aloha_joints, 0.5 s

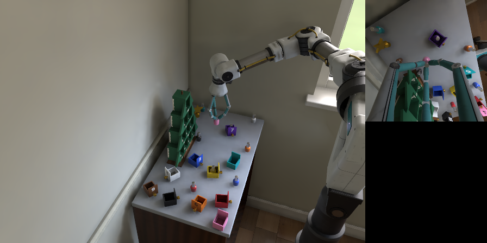R joints 73 67 -93 99 79 -72 -91, 528 -445 906, 1 -1 -100, -58 82 -1, 9, tips 0 -10 199, 12 7 199, -8 4 199. Torso joints 481. Base. Camera 210 758 1912, 29 -71 -64, -93 -37 -1
[1.266, 1.173, -1.629, 1.735, 1.375, -1.257, -1.588, 0.05, 0.000, -0.010, 0.199, 0.012, 0.007, 0.199, -0.008, 0.004, 0.199, 0.481, 0.000, 0.000, 0.000]

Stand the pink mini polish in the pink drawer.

[1.262, 1.111, -1.680, 2.051, 1.258, -1.302, -1.290, 0.00, 0.000, -0.002, 0.196, 0.000, 0.000, 0.195, 0.004, -0.002, 0.194, 0.481, 0.000, 0.000, 0.000]
